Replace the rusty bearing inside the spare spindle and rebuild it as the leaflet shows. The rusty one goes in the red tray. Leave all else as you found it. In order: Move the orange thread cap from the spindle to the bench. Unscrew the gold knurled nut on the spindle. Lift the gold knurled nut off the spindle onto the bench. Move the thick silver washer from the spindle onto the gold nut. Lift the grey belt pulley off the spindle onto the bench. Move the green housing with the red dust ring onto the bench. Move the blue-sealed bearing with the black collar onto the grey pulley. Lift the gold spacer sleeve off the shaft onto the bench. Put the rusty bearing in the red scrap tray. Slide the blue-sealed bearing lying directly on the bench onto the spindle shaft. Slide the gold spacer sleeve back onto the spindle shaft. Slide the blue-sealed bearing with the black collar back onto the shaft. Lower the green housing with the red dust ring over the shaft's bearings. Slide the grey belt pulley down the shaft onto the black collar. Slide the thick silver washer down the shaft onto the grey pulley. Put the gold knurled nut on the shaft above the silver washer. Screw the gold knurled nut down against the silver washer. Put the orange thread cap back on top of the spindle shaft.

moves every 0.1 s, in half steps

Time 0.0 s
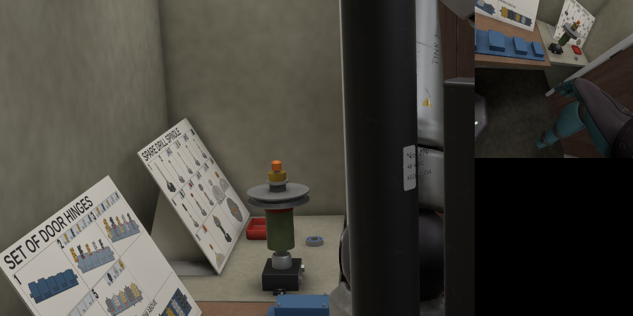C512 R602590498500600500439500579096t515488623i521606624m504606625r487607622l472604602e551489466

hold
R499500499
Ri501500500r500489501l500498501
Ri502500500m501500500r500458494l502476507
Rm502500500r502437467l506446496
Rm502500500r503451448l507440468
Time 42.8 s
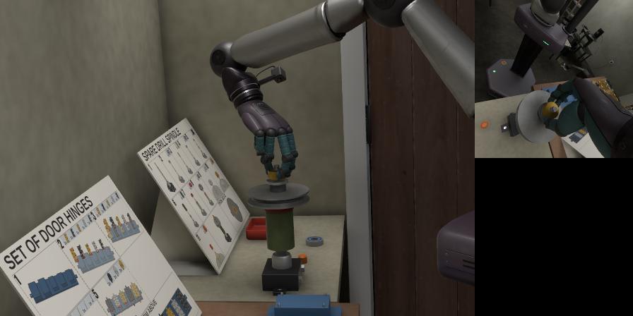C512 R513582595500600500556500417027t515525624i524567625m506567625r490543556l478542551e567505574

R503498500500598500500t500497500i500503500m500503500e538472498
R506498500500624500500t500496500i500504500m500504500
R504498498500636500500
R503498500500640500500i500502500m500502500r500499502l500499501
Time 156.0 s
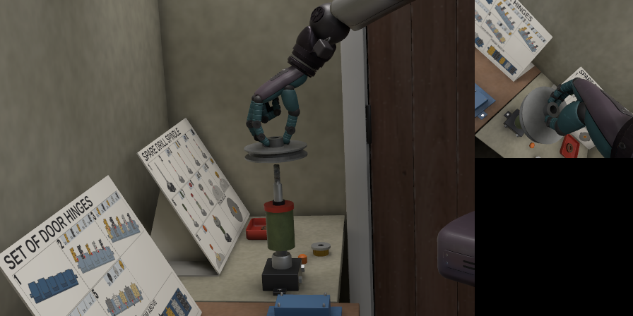C512 R514567594500600500400500498023t515528624i524566625m506567625r490543556l478542551e606481548

R503526500
R503538500
R503546500
R503552500
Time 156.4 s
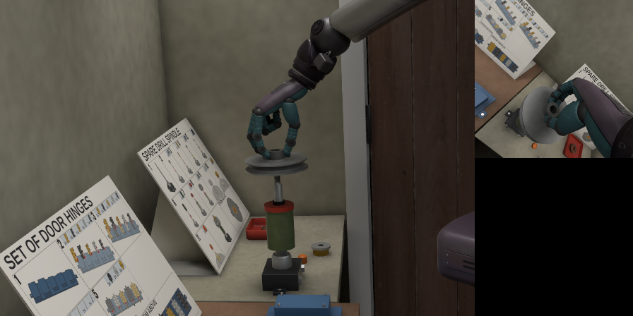C512 R514574595500600500400500498023t515528624i524566625m506567625r490543556l478542551e604482550

R504554498
R503554500e473508516
R504552498
R503550500
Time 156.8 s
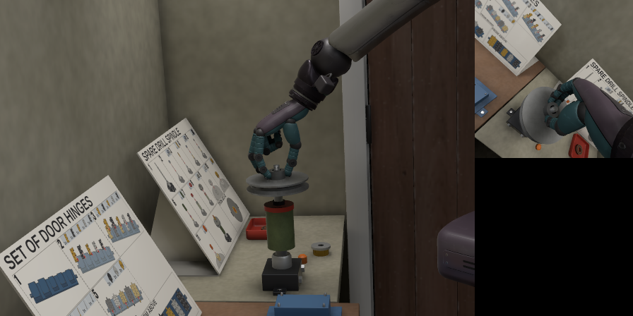C512 R513584594500600500400500498023t515528624i524566625m506567625r490543556l478542551e600483553

R503540500
R504528498
R503514500
hold
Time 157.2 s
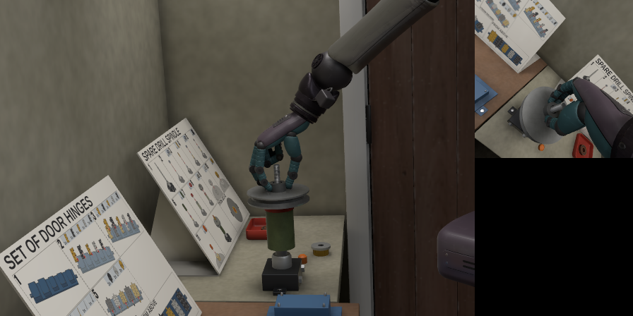C512 R514589595500600500400500498023t515528624i524566625m506567625r490543556l478542551e597484556

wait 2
R503502500t501519494i499490497m500490496
Rt500507498i499497499m500496499
Rt500499500i500501500m500501500
R504500498t500497500i500504500m500503500
Rt500496500i500505500m500505500
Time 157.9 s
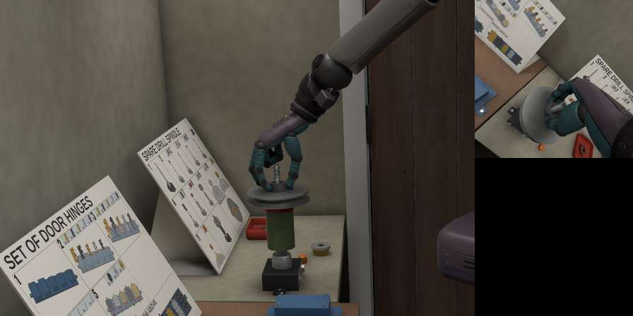C512 R514589595500600500400500498027t515526624i524568625m506569625r490543556l478542551e597484556

R504496498t500485500i500515500m500514500r500498504l500498504
R503480500t500484500i500511500m500515500r500499504l500499503
R504456501t500487500i500506500m500513499r500498507l501498506
R507424507500502500500t500498500m500501500l501500503
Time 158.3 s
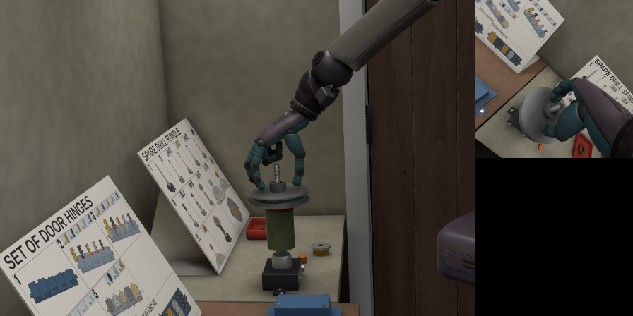C512 R514587595500600500400500498057t515511624i524581625m506584625r490541561l478540555e598484555

R515404519t500502500m500496500r500500504l500500503
R529424545500506500500t500503500r500500502l500500502
R544462567500508500500r500500502
R554518585500512500500
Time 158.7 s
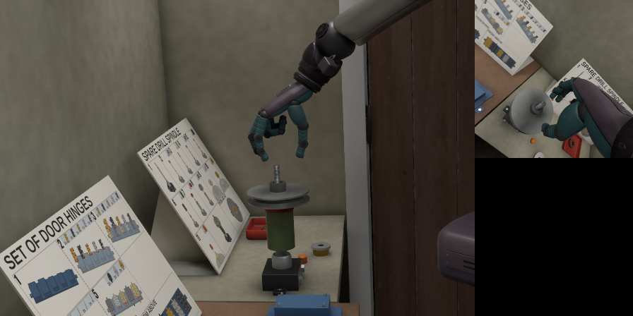C512 R517574600500600500400500500053t515513624i524580625m506581625r490540565l478540558e603482551

R557556591500512500500r500500501l500500501
R559584592500512500500
R557596591500512500500
R554602588500512500500l501499501
